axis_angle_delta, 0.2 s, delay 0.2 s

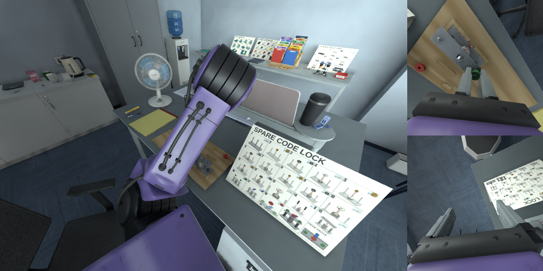R 461 -165 461, 0 0 -100, 0 100 0, 94. L 326 493 89, 0 0 -100, -76 65 0, 19. Base. Head 56 42. Camera 97 69 628, 42 62 -67, 83 -56 0

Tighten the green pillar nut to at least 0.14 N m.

right position: 0.0 0.0 0.0
left position: 0.0 0.0 0.0; rotation: 0.00 0.00 -1.00 53.1; gripper: 0.0
base: 0.0 0.0 0.0
